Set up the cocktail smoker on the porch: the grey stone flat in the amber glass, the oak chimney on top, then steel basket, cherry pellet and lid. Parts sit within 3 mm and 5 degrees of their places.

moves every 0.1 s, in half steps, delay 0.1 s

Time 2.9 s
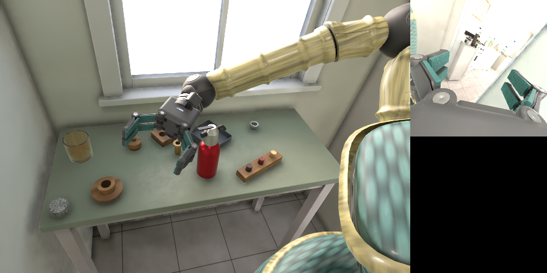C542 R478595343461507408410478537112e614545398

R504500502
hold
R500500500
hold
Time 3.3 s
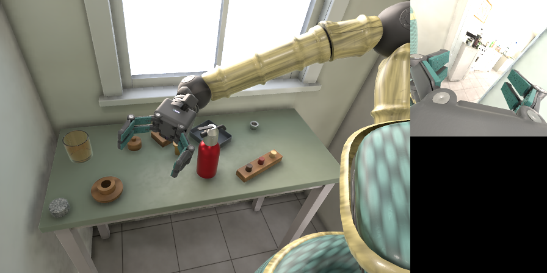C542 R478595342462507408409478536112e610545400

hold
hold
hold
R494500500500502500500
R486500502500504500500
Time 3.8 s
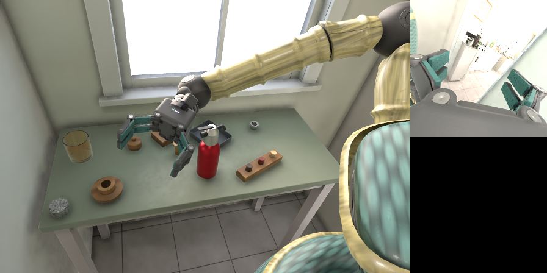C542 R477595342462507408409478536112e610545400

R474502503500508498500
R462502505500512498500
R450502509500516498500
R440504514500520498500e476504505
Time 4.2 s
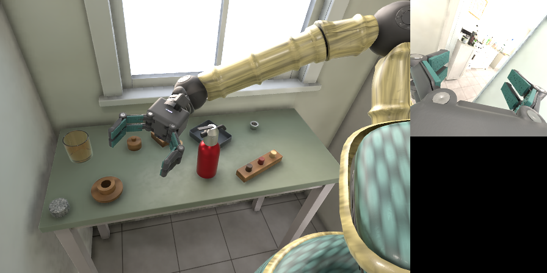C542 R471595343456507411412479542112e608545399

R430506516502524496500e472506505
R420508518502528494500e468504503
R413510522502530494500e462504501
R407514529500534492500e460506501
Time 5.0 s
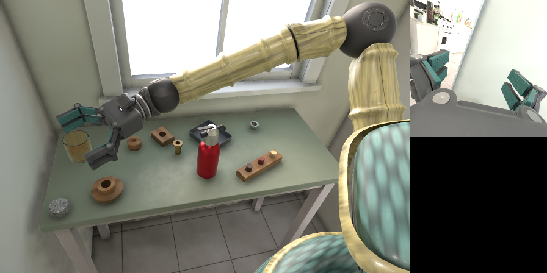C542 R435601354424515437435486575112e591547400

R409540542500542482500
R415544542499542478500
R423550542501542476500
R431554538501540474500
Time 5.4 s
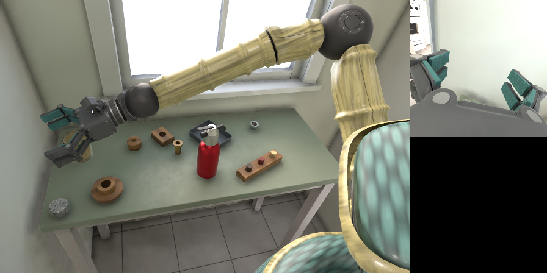C542 R416610364412527462459495591112e579549399

R441558534499540470500e444528506
R451562529499538468500e444530506
R463566523499534466500e446532505
R471566521499532466500e444524496
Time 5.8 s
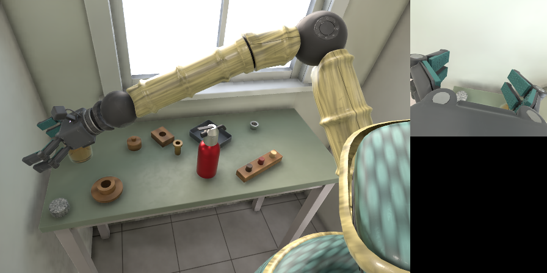C542 R404623370413547485484501599112e567553398

R480564511499530466500e444518488
R488564502499528466500e446516485
R498562494499524464500e448518483
R506558490499522464500e452518485
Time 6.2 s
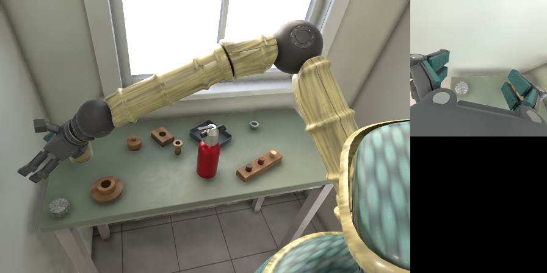C542 R400637372426567502506504600112e555558397

R510554484497518466500e456518487
R512546482497516470500e460516487
R515540480497512470500e464516489
R517536478497510472500e466516489
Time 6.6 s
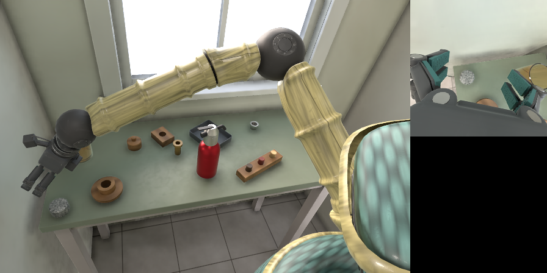C542 R403648369445583508520503598112e546562395

R515528480497508476500e472514491
R515524480499508480500e476514491
R516518484500506482500e480510493
R512514488498504486500
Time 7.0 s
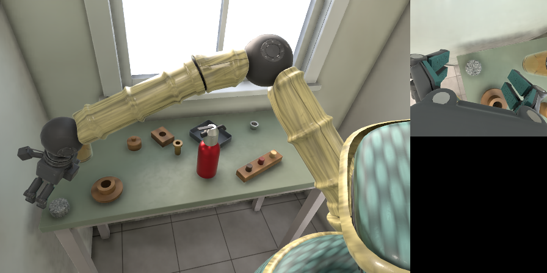C542 R406654364460591510526501597112e539565393

R508508492498502490500
R504506494
R502502496500500498500
hold
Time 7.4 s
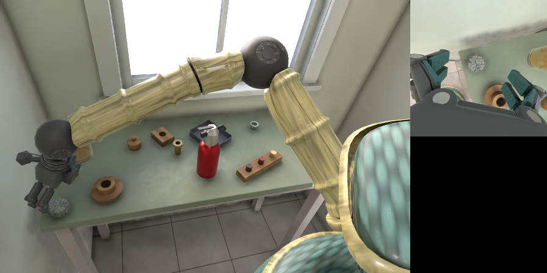C542 R408656362466594509527500596112e537567392

hold
R500498500500500500479
hold
R500500500
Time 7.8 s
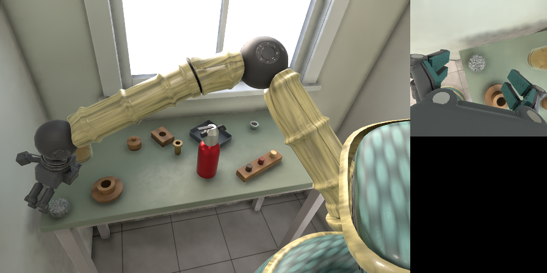C542 R408656362466594509527500596106e537567392

hold
R500500500
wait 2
R494516500500500500476
R486532502
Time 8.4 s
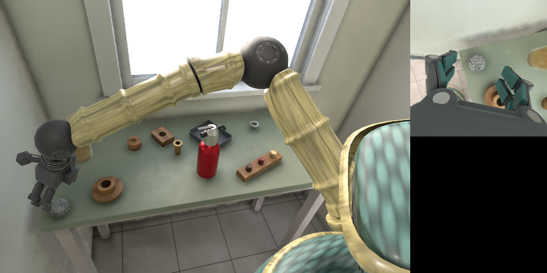C542 R408656362466594509527500596091e537567392

R480546503
R480550503
R482550502
R484542502
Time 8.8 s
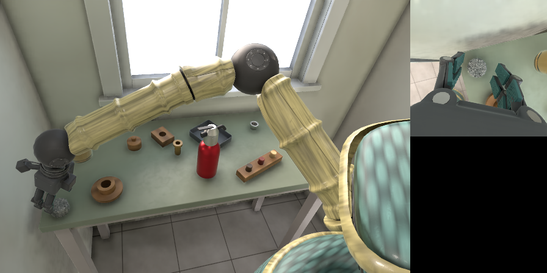C542 R404666363467594509527500596067e531573392

R488534502
R492524502
R496510502
R500502500
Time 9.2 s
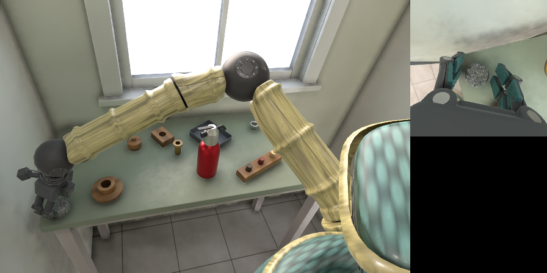C542 R402673364466594509527500596067e528576392

hold
hold
R500498500500500500481
hold
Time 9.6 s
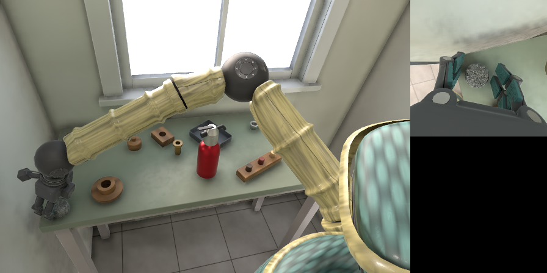C542 R401673364466594509527500596067e528576392

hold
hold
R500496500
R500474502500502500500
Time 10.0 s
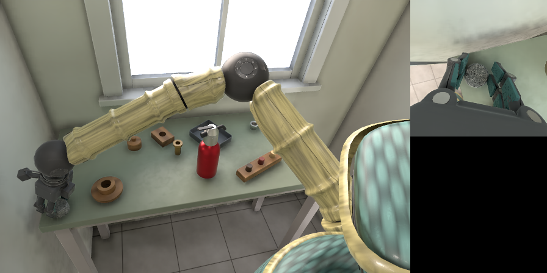C542 R402673364466594509527500596051e528576392

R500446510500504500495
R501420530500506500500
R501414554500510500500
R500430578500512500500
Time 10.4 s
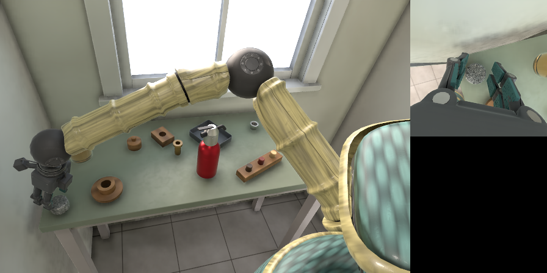C542 R401663366466594510530500596052e531573392

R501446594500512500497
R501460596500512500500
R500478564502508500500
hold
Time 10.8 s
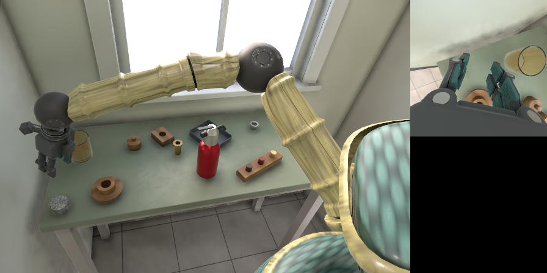C542 R402650385467594513538501593048e537572396

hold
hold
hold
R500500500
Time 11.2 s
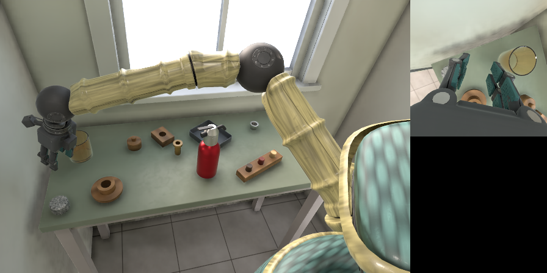C542 R402649388468594514539500592048e537572396

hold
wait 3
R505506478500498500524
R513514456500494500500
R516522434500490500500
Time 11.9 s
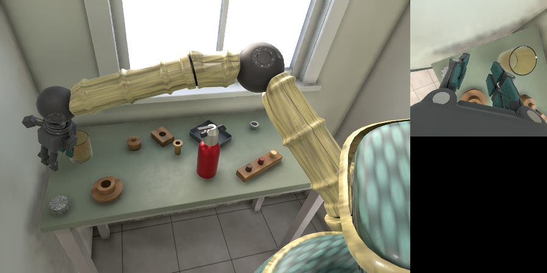C542 R402650386468594514538500592051e537572396

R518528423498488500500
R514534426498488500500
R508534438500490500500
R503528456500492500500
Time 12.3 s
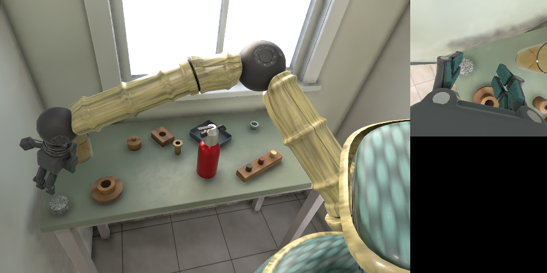C542 R406657370466594511530500595072e536570394

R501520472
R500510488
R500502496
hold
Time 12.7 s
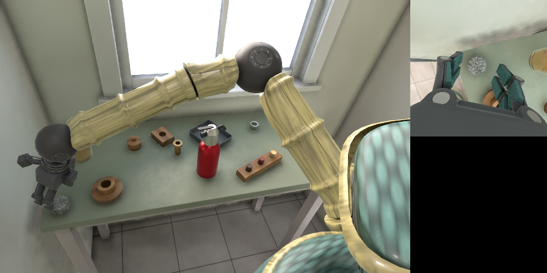C542 R406661364466594510528500596072e535571393

hold
hold
R492518502500500500496
R484536502
R480548503
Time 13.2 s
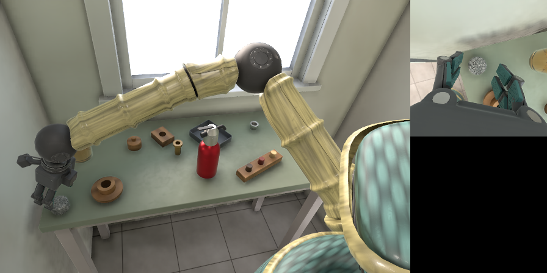C542 R405663365466594510528500596067e533573393

R482546502
R486536502
R490526504500500500500
R496514500
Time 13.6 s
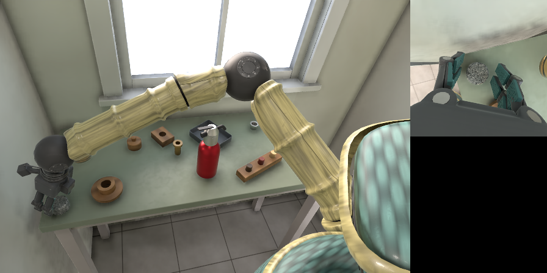C542 R401671365466594510528500596068e529577393

hold
hold
hold
R500500500500500500479
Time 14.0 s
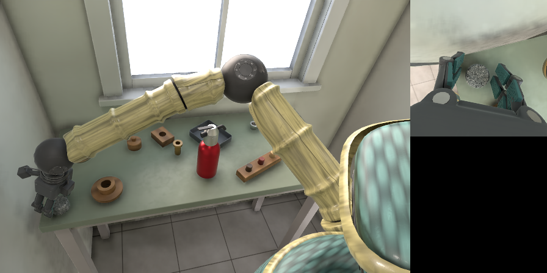C542 R401673365466594510528500596068e528578393

hold
R500500500
hold
R500496500
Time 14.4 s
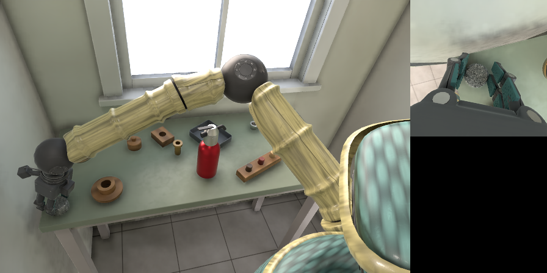C542 R401673365466594509528500596051e528578393

R500474502500502500494
R500446510500504500500
R501422528500506500500e522468497
R503414550500510500500
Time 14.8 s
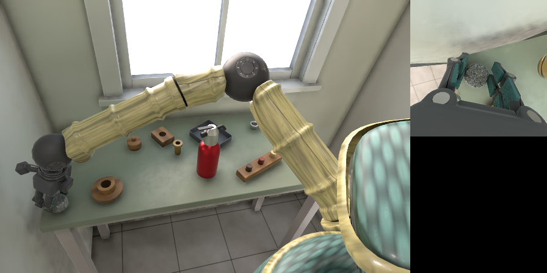C542 R401668366466594510529500596051e530576393

R502420574500512500500
R502438590500512500500
R503454602500512500500
R503464606500514500500
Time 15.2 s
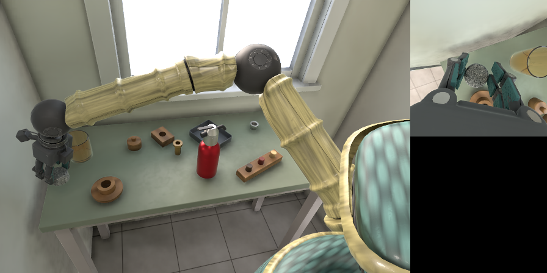C542 R401652381468594512536500593051e535572395

R503472606502514500500
R503480606502512500500
R503490596502510500500
R502500582
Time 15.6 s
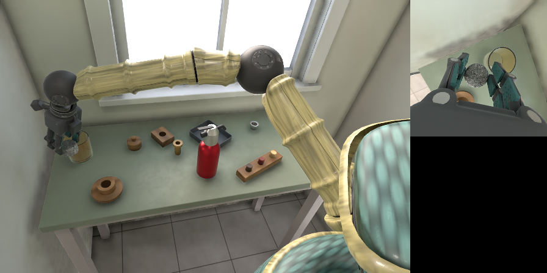C542 R402646404469594515545500589051e538575399

R502506556500504500500
R501508534
R500504514
hold
